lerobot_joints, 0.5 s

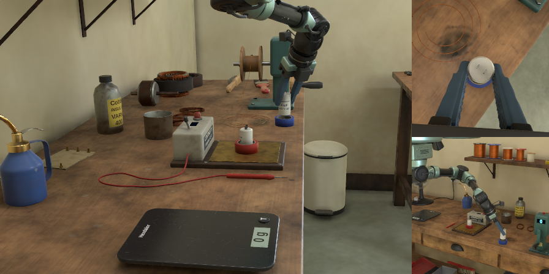R joints 16 86 109 111 -46 -67 97, 250 -458 70, 28 -44 -85, -85 -53 0, 31. Torso joints 658. Camera 202 898 371, 19 -94 -28, -98 -18 -4
{"j1.pos": 15.7, "j2.pos": 85.8, "j3.pos": 109.2, "j4.pos": 111.1, "j5.pos": -45.8, "j6.pos": -66.6, "j7.pos": 97.1, "grip.pos": 38, "t1.pos": 657.8}

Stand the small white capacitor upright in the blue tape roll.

{"j1.pos": 16.4, "j2.pos": 82.9, "j3.pos": 111.7, "j4.pos": 108.8, "j5.pos": -42.1, "j6.pos": -64.9, "j7.pos": 96.2, "grip.pos": 0, "t1.pos": 657.8}
